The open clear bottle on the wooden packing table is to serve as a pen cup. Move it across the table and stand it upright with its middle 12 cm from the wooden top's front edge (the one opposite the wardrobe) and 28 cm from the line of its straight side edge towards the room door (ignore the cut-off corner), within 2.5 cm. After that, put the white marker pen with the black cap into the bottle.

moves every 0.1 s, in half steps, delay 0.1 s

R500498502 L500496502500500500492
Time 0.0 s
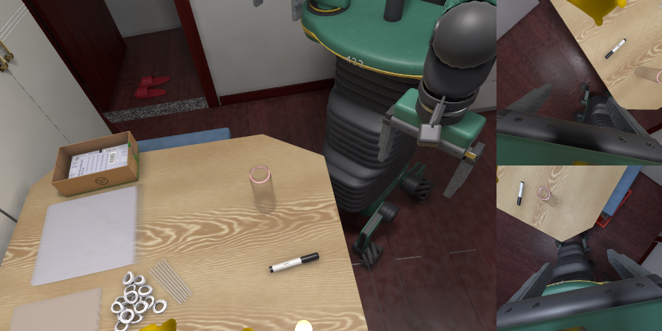C552 R500613446500600500428500569110e542545512 L554636339500600500428500569110e590556408

R496508493 L495510503498502502500
R493524479 L482530504497506505485
R487546460 L468556505497512505500
R479564443 L458576503495516507483
R475574432 L451590503494518510500
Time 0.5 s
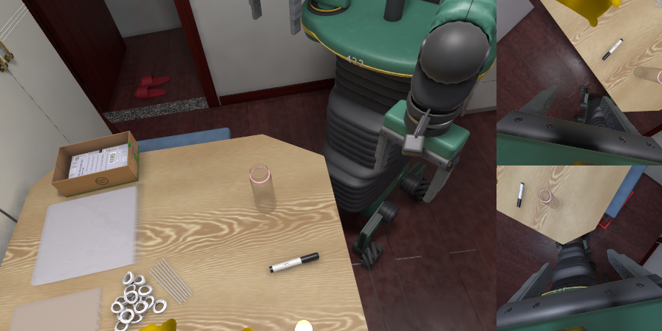C552 R498620440500600501428500569110e538545508 L549645340497600499432499574081e589557407

R476576430 L450594505492518512487
R477576431 L448594507492518512500
R478576431 L450592507492518512500
R478576429 L448592507492518512500
R476578428 L448592505492518512500
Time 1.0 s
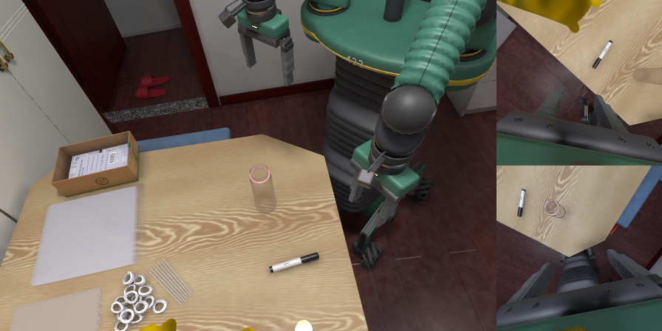C552 R491641421501600501428500570110e525549490 L536670341487599495446498584060e584563401

R476578428 L448594505492520512500
R476578430 L450594505492520512500
R476576430 L448592507492518512500
R476576430 L448592505492518512500
R475576432 L450592505492518512500
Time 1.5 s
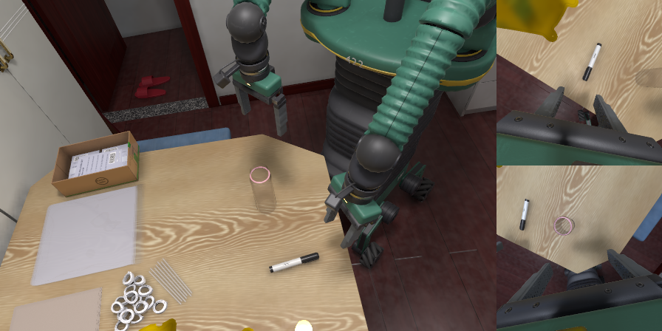C552 R485662401501600501428500569110e513562470 L522696342477597493461498592060e578575391

R475576432 L450590505492518512500
R478566439 L456578506492516512500
R485552452 L466562505494514510500
R490530474 L480536504495508507500
R496510491 L493512504
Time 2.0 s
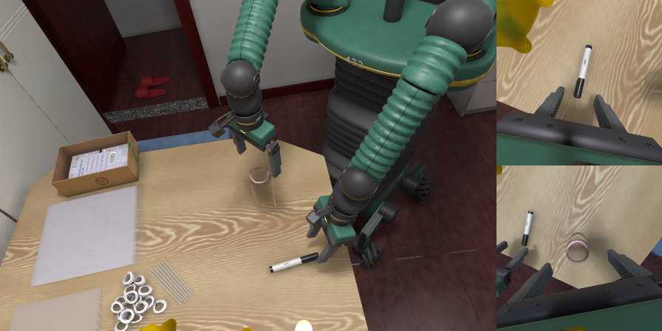C552 R480680386501600501428500569110e507581454 L511718343468594492475500597060e573593382

hold
hold
hold
hold
hold
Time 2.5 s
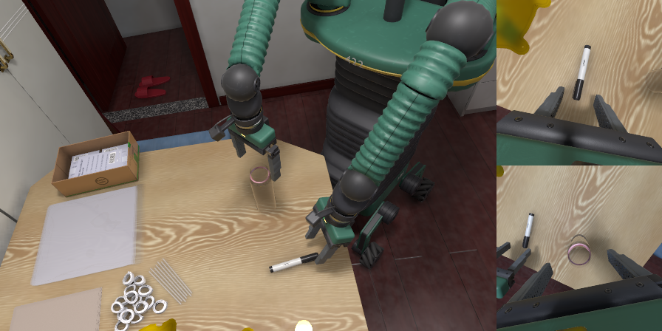C552 R479681385500600500428500569110e507583453 L510718343467594491475500597060e573595381

R499494504 L498494502
R499492506 L499492504
hold
hold
hold
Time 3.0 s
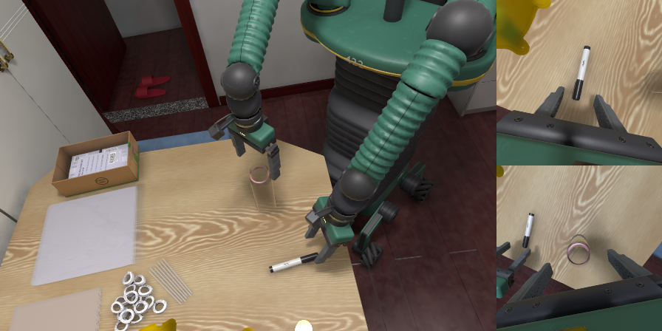C552 R479680385500600500428500569110e507583453 L510718343467594491475500597060e573594381

R500518502 L500518502
R500542502500500500480 L500536500500500500485
R500566500 L500544500
R500576498 L500540500
R500570500498500500500 L500530502
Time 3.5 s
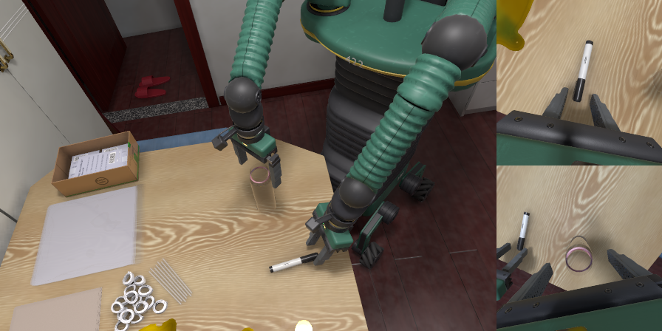C552 R479691385500600501428500569110e506587451 L510726342467594492475500597045e572600379

R500552502 L500518502500500500460
R501526504 L500506502500500500460
R501508504498500500460 L502500502500500498469
R500498502500500500460
R500496502500500500460
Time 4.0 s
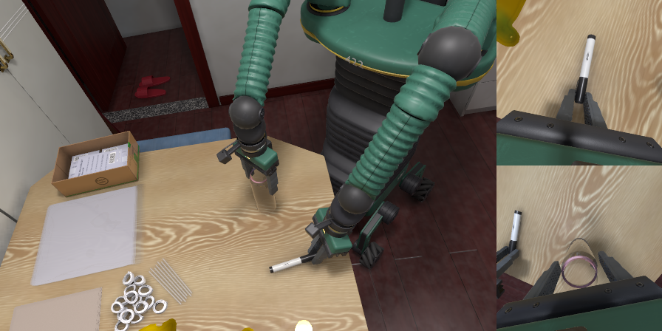C552 R479701385500600500428500570069e505593449 L510730342467594492476500597019e571604378

R500496502500500500460 L500498502
R501496504500500500490
R501496504500500500490 L501498504500500500500
R500496502498500500490
hold
hold
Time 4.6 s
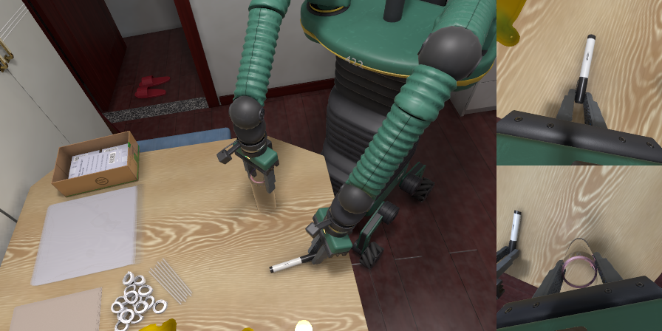C552 R479701385500600500428500570057e505593449 L510730342467594492475500597019e571604378

R509476504 L501472504502500500500
R522460507 L503448505506496499500
R549462516 L506434509514488497500
R570476521 L509436512521482493500
R574490520 L511442514525478492500
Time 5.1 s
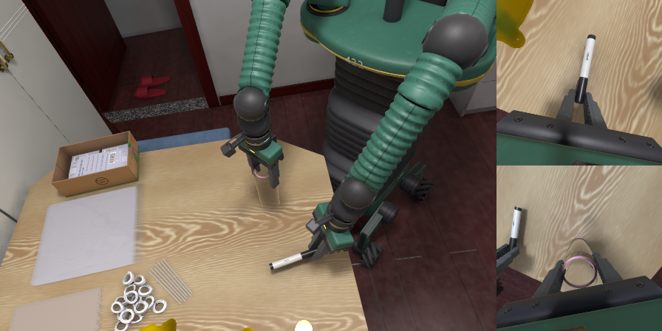C552 R484695386500600499428500570057e508587450 L511722343468595495471495596019e573598380

R567502518 L512448516529474492500
R550516513 L512450516531474491500
R533524511 L512450516529474493500
R518524506 L512450518529474493500
R507518505 L513450520531474491500
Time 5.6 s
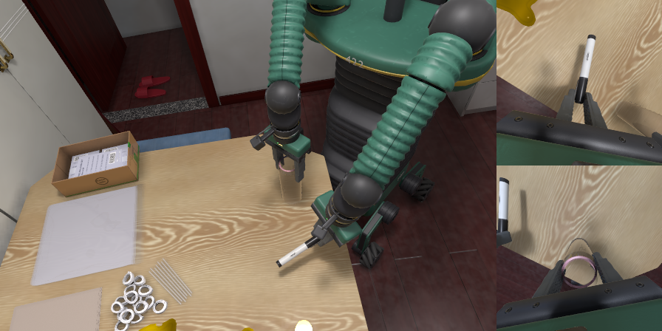C552 R499697389500600500428500570057e515581451 L514708346474596512450476583019e574592381

R501508504 L514450517531474491500
L514450517529474493500
L513450520529474493500
R500496502 L513450520529474492500
L515450519531474491500
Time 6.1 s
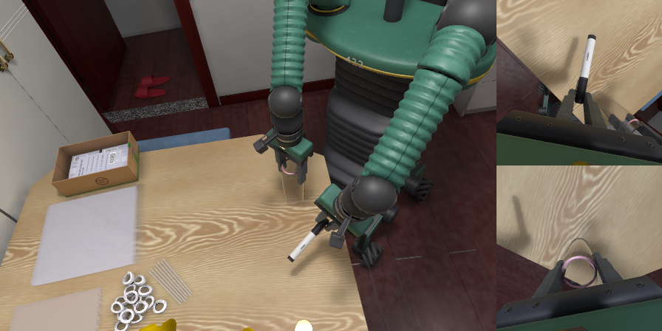C552 R500700390500600500428500570057e515583450 L517696351475592532430460560019e577591381

L513450520531474493500
L511450520531474493500
L511448520529474493500
L511448520529474493500
L509450523529476493500
